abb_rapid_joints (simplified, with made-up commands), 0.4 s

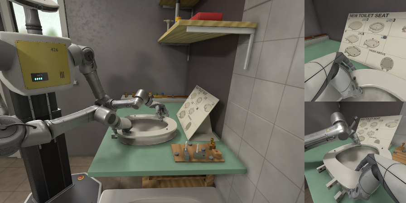R joints 49 16 -78 102 56 -41 41, 402 222 843, -50 28 -82, 49 87 0, 36, tips 13 15 134, 16 87 135, 7 48 68, -11 46 60. L joints -7 21 7 111 -10 -67 94, 518 536 844, 57 -11 -81, -17 -98 1, 32, tips 13 -17 134, 17 -83 135, 7 -49 68, -11 -47 60. Torso joints 779. Base. Camera 989 -371 1281, -51 80 -30, 84 54 2
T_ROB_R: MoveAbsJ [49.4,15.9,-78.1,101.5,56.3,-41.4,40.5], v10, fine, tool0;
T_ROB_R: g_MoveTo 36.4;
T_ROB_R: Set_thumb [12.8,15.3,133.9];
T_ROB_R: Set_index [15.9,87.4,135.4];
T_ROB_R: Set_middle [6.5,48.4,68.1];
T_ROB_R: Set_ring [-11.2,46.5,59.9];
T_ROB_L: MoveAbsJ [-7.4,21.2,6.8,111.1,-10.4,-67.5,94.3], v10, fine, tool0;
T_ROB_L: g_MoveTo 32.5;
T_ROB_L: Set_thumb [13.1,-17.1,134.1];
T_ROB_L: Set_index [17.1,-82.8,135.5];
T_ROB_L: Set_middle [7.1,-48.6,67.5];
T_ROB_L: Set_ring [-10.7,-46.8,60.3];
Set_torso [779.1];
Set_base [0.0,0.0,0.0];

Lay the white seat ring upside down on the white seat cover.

T_ROB_R: MoveAbsJ [48.9,15.4,-79.3,98.6,58.7,-39.0,36.8], v50, fine, tool0;
T_ROB_R: g_MoveTo 21.2;
T_ROB_R: Set_thumb [14.8,45.1,127.0];
T_ROB_R: Set_index [19.8,56.3,128.4];
T_ROB_R: Set_middle [6.5,48.5,68.1];
T_ROB_R: Set_ring [-11.4,45.7,60.6];
T_ROB_L: MoveAbsJ [-8.1,19.8,6.6,108.5,-12.9,-64.5,95.6], v60, fine, tool0;
T_ROB_L: g_MoveTo 17.3;
T_ROB_L: Set_thumb [14.1,-43.1,129.1];
T_ROB_L: Set_index [18.9,-60.0,130.3];
T_ROB_L: Set_middle [7.1,-48.6,67.4];
T_ROB_L: Set_ring [-10.7,-46.8,60.2];
Set_base [0.0,0.2,0.0];
